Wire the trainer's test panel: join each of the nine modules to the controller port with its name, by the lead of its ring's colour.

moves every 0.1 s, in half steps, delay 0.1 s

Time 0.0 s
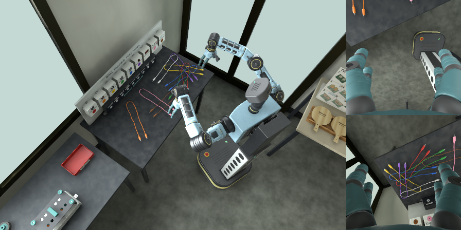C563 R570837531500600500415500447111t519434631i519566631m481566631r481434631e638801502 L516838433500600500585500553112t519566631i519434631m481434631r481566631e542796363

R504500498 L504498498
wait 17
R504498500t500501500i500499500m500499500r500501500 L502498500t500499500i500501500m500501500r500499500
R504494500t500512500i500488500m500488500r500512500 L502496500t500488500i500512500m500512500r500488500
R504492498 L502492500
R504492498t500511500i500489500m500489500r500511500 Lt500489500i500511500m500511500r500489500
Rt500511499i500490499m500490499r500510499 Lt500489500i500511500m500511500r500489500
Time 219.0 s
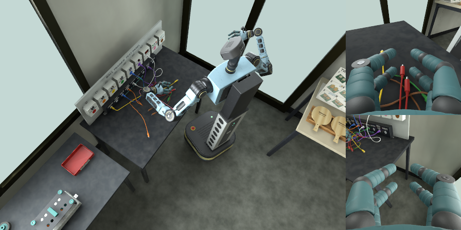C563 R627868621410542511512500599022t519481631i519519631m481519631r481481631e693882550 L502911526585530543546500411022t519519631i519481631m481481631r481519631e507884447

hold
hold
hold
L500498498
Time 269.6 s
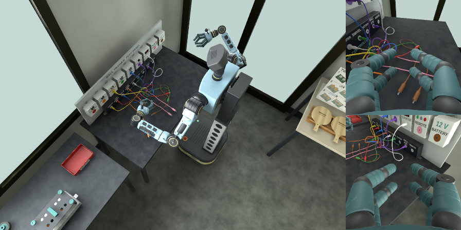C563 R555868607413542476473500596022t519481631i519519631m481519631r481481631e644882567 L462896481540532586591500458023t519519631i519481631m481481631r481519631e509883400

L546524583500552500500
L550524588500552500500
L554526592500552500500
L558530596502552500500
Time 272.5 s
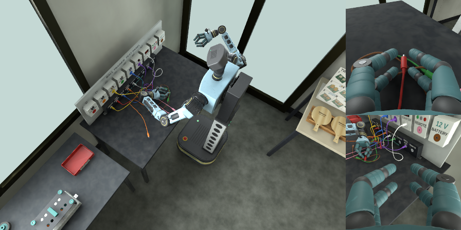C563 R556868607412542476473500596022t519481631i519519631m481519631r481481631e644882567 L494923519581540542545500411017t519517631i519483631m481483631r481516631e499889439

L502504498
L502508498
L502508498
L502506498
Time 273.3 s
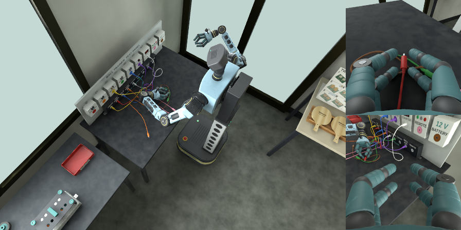C563 R556868607412542476473500596022t519481631i519519631m481519631r481481631e644882567 L494924519582540541545500411017t519517631i519483631m481483631r481516631e499889440

hold
Lt500495500i500504500m500504500
Lt500495500i500504500m500505500r500495500
Lt500495500i500504500m500505500r500495500
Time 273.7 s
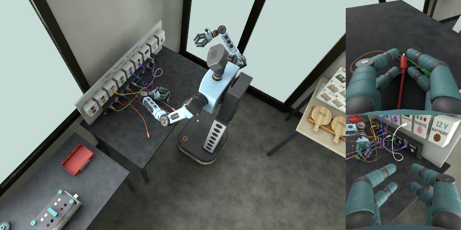C563 R556868607412542476473500596022t519481631i519519631m481519631r481481631e644882567 L494924519582540541545500411009t519512631i519487631m481486631r481516631e499889440

Lt500495500i500504500m500505500r500497500
Lt500495500i500504500m500506500r500499499
Lt500495500i500504500m500506500
Lt500494499i500505500m500506499
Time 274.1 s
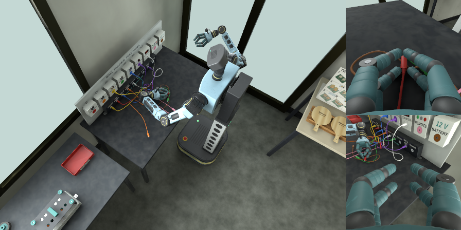C563 R556868607412542476473500596022t519481631i519519631m481519631r481481631e644882567 L494924519582540541545500411000t519506631i519491631m481489632r481515632e499889440

Lt500495500i500505500m500507500r500499500
Lt500496499i500506499m500507499r500499500
Lt500496499i500508499m500507499
Li500506498m500505498r500497499
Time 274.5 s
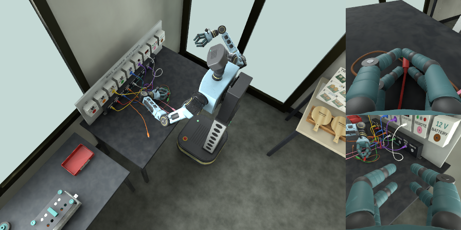C563 R556868607412542476473500596022t519481631i519519631m481519631r481481631e644882567 L494924519582540541545500411000t519504633i519491633m481494632r481516631e499889440

Lt500491496i500513494m500511495r500490497
hold
Lt500490495m500511494r500489496
Lt500489495i500514493m500511494r500488496
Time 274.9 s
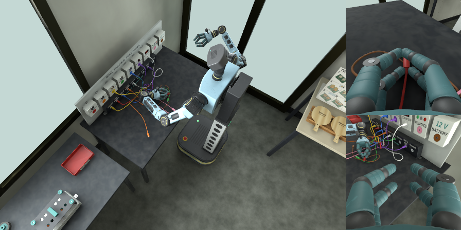C563 R556868607412542476473500596022t519481631i519519631m481519631r481481631e644882567 L494924519582540541545500411000t519504633i519492633m481496632r481516631e499889440

Lt500489494i500515492m500512493r500487495
Lt500488494i500517492m500513493r500486495
Lt500488494i500518491m500514492r500484494
Lt500487493i500520490m500515491r500483493
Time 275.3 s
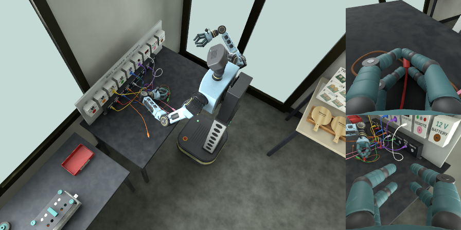C563 R556868607412542476473500596022t519481631i519519631m481519631r481481631e644882567 L494924519582540541545500411000t519503632i519492632m481497631r481516631e499889440

Lt500486493i500521489m500516491r500482493
Lt500486492i500522488m500517490r500481492
Lt500485492i500523487m500518489r500480491
L500500498t500484491i500524486m500520488r500478490
L500492498t500483491i500525486m500521488r500477490
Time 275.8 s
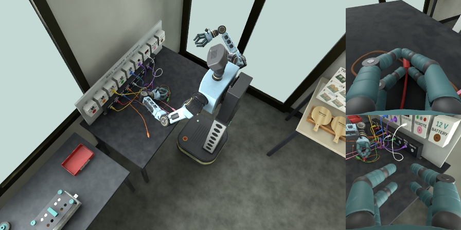C563 R556868607412542476473500596022t519481631i519519631m481519631r481481631e644882567 L494924519582540541545500411000t519502632i519492632m481498631r481516631e499889440

L500480498t500483490i500526485m500522487r500476489
L500464498t500482490i500527484m500523486r500475488
L502456498t500481489i500529483m500524484r500475487
L502464498i500530482m500525484r500473487
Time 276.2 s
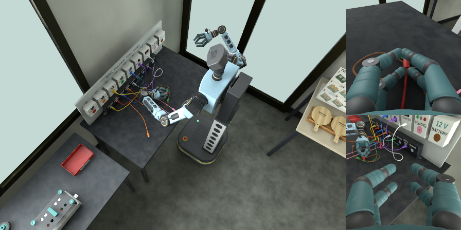C563 R555868607412542476473500596022t519481631i519519631m481519631r481481631e644882567 L494922519582541541545500411000t519502632i519492632m481498631r481515631e498889439

Lt500480488i500531481m500526483r500472486
Lt500479487i500532479m500527481r500471484
Lt500478487m500528481r500470484
Lt500478486i500533477m500529479r500469482
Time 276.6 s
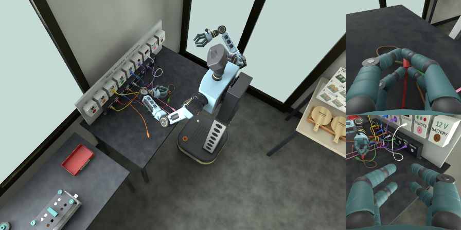C563 R556868607412542476473500596022t519481631i519519631m481519631r481481631e644882567 L494918519581541541545500411000t519502632i519492632m481498631r481514631e498889438

Lt500477485i500534476m500530478
Li500535475m500531477r500468481
Lt500476484i500536474m500531476r500467480
hold
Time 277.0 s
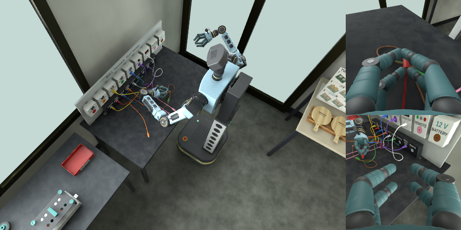C563 R556868607412542476473500596022t519481631i519519631m481519631r481481631e644882567 L494918519582540541545500411000t519502631i519492632m481498631r481514631e498889438

hold
hold
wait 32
L495474492
L485448485500496500500
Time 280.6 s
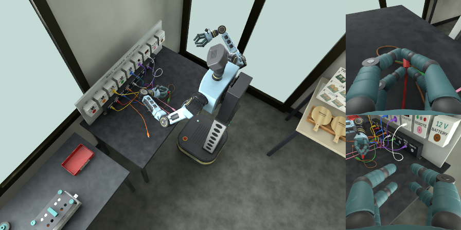C563 R556868607412542476473500596022t519481631i519519631m481519631r481481631e644882567 L494918519582540541545500411000t519502631i519492632m481498631r481514631e498889438

L464424465500486500500
L443416448502476498500
L423418429502464496500
L411422418502458496500e494478411
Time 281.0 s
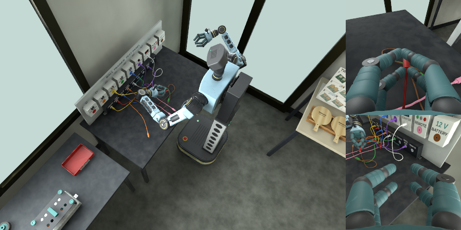C563 R556868607412542476473500596022t519481631i519519631m481519631r481481631e644882567 L488907515578540548552500415000t519502631i519492632m481498631r481514631e497888433

L406428415502452496500
L408432416504450496500
L411438420504448496500
L417440422504448496500
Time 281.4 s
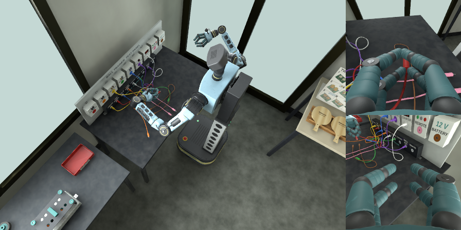C563 R556868607412542476473500596022t519481631i519519631m481519631r481481631e644882567 L473896503564538566572500430000t519502631i519492632m481498631r481514631e497884419

L421444426504448496500
L423446429504448498500
L427448431504448498500
L428450433504448498500
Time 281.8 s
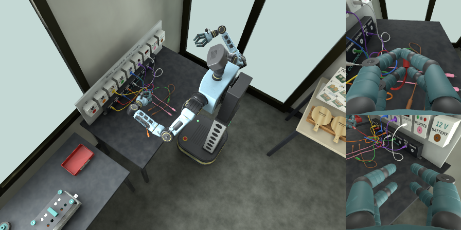C563 R556868607412542476473500596022t519481631i519519631m481519631r481481631e644882567 L460888492544536582588500453000t519502631i519492632m481498631r481514631e500882408

L430450435504448498500
L430454435504448498500
L428460435504448498500
L428464433504448500500
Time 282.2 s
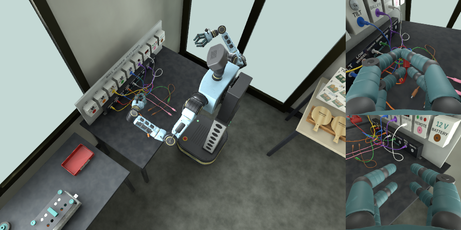C563 R556868607412542476473500596022t519481631i519519631m481519631r481481631e644882567 L449880482520534592598500479000t519502631i519492632m481498631r481514631e504880400

L426470433504448500500
L427476431504448500500
L427482431504448500500
L425488431504446500500
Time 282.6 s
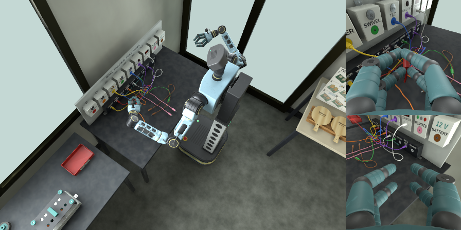C563 R556868607412542476473500596022t519481631i519519631m481519631r481481631e644882567 L436876472494532595600500506000t519502631i519492632m481498631r481514631e509880397

L423492429504446502500
L421496428504446502500
L419498426504446502500
L417498424504446502500
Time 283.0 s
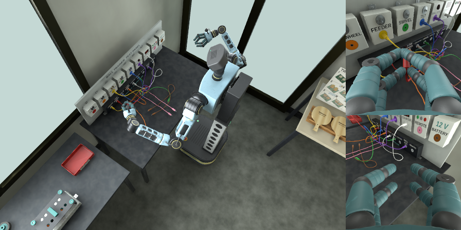C563 R556868607412542476473500596022t519481631i519519631m481519631r481481631e644882567 L424875461468530590594500534000t519502631i519492632m481498631r481514631e512881395

L413498422502446502500e502496494
L407498420502446502500e494492496
L401500419502448502500e484488499
L393504421502448504500e472486504
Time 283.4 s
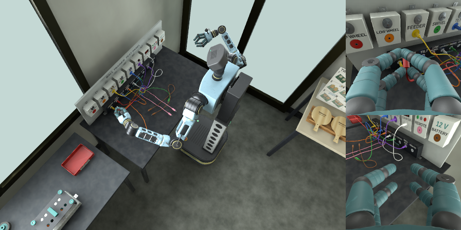C563 R556868607412542476473500596022t519481631i519519631m481519631r481481631e644882567 L409875450444528578581499559000t519502631i519492632m481498631r481514631e513881395

L384510436502452504500m500531477
L381516456502456504500
L393520485502464502500
L411522506500472502500
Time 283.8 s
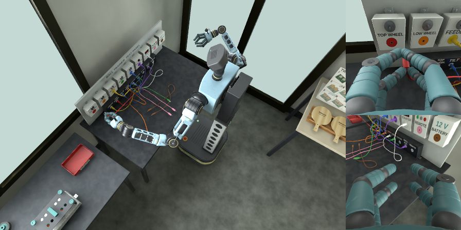C563 R556868607412542476473500596022t519481631i519519631m481519631r481481631e644882567 L391876440427526563565499576000t519502631i519492632m481499630r481515631e507878397

L443516514m500530477
hold
Lm500525480r500469481
hold
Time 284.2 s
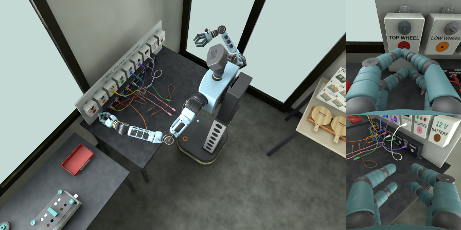C563 R555868607413542476473500596022t519481631i519519631m481519631r481481631e644882567 L382879441421526555557499582000t519502631i519492632m481503628r481512630e500877401

hold
Lt500491493i500521488m500510493r500484492
Lt500495495i500515492m500504496r500490495
Lt500497497i500511494m500501498r500494497
